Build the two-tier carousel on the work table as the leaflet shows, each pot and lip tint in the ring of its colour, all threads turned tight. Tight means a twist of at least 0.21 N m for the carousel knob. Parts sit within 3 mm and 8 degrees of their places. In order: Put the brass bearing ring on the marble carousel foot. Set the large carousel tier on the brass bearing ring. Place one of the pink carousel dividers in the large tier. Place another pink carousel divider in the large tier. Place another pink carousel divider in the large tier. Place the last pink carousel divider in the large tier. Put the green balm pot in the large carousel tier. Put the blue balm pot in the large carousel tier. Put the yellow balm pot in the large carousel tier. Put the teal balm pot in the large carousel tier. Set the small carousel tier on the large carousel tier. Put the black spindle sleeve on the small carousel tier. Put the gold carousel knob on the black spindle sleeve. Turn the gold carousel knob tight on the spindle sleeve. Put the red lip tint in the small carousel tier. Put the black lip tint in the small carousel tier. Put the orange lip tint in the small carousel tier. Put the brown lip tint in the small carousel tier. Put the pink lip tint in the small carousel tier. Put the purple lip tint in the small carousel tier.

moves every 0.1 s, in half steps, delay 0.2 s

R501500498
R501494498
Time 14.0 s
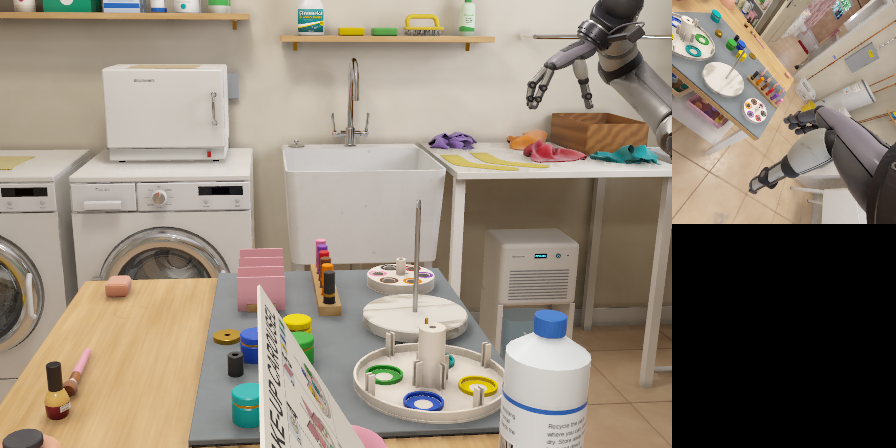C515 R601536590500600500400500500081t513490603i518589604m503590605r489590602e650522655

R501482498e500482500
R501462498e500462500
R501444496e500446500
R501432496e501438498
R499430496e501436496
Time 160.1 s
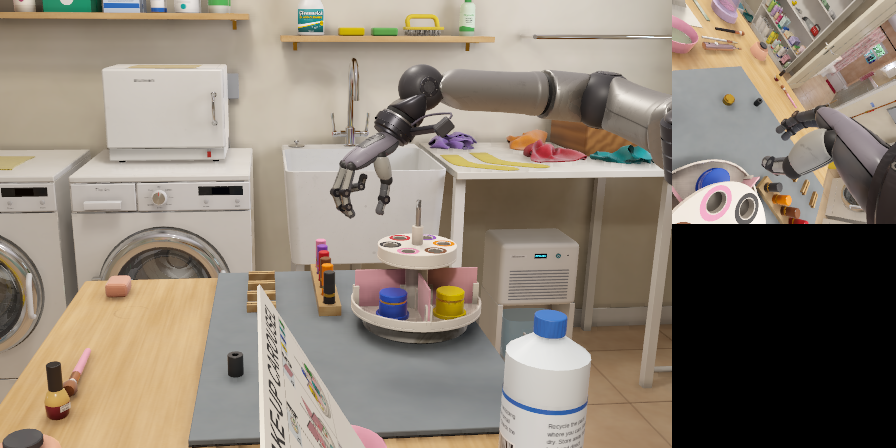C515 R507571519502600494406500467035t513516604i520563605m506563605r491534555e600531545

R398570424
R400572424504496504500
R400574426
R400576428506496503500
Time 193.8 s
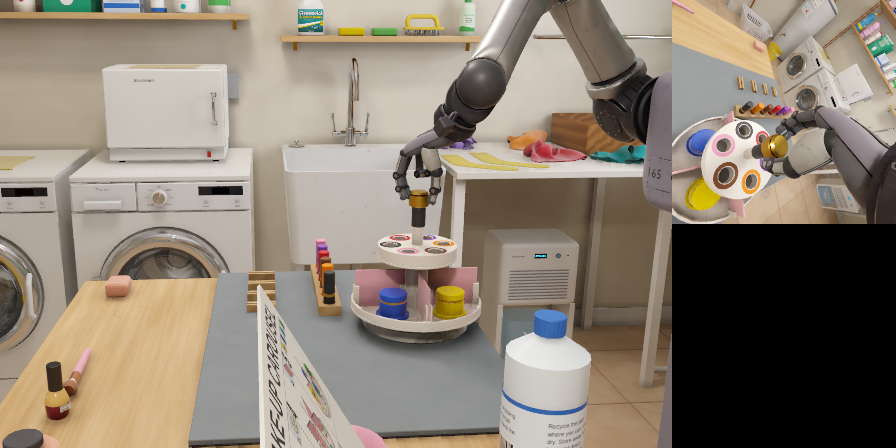C515 R532567537500600500417500555036t512515605i520563605m505563605r491534555e590480577

R504498497498360500500e487522635
R504498497498364500500
R502498498498374502500
R500498498498382502500
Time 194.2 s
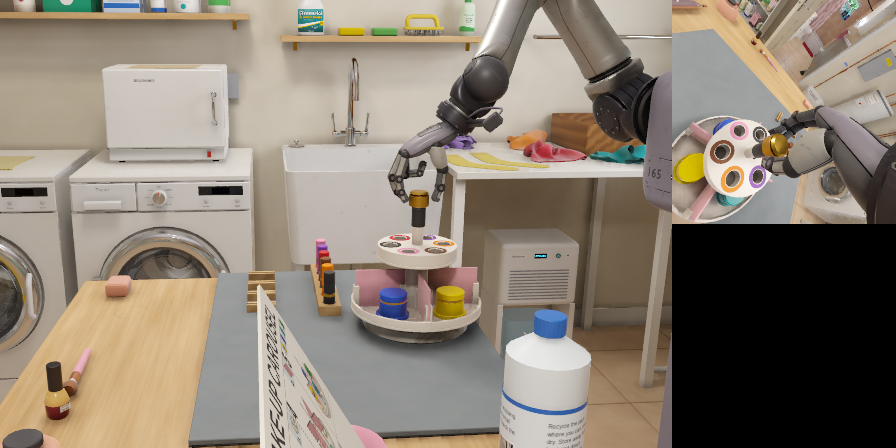C515 R533566537501600501404501472036t513515605i520563605m506563605r491534555e589482598

R500498498499388504500
R498498500498388502500
R498498502498386502500
R498498502500380502500
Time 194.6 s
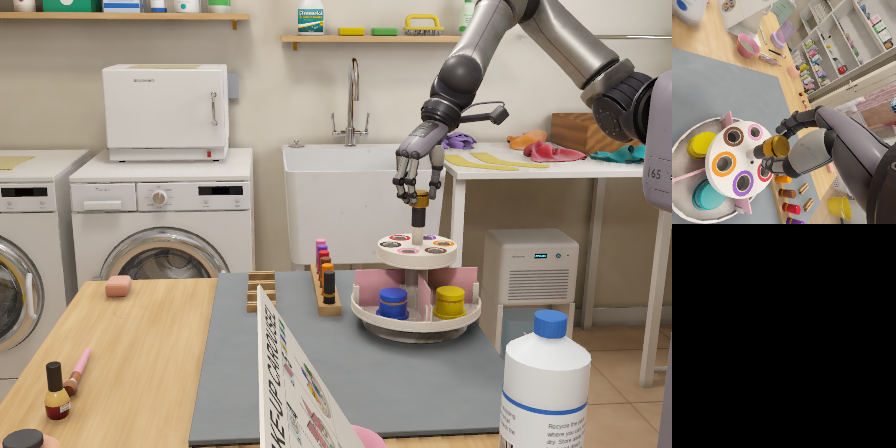C515 R533567537501600501434501425036t513515605i520563605m506563605r491534555e581497616

R500498502498370502500
R502498500498364502500
R502498498498360500500t500503500i499498500m500497500
R501498496496380499500t500506500i499496500m500495500
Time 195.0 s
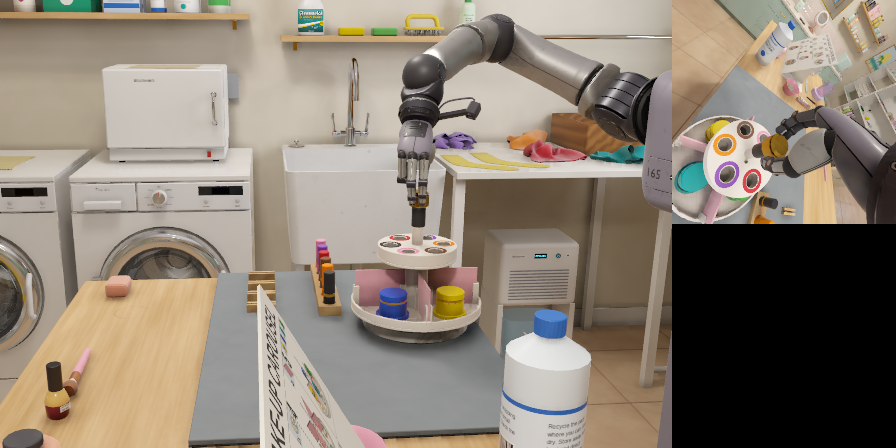C515 R533567537500600502503502400036t513515605i520563605m506563605r491534555e573513618

R503498495496410499500i500496500m500495500
R503498495498456500500t500505500i500496500m500496500
R504498497498500500500t500503499i500501500m500499499e498506502
R504498499500548500500t499507498i500499500m500498499r500500499e518494538
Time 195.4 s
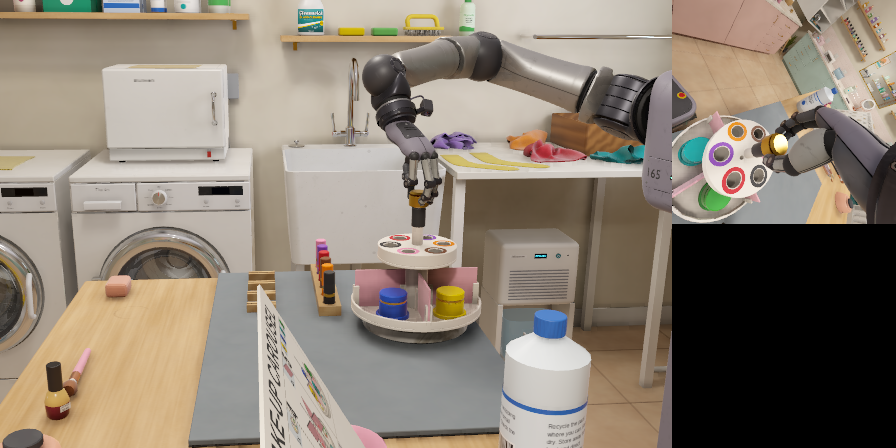C515 R533566537500600500552500415028t513518605i520559605m506559606r491534555e567517609

R504498499500590500500t499512497i499497499m500496498r500500497
R504498499500620500500t500512497
R506496497498634500500t502511498i499495499m499494499e555448561
R505496495498632500500r500500498
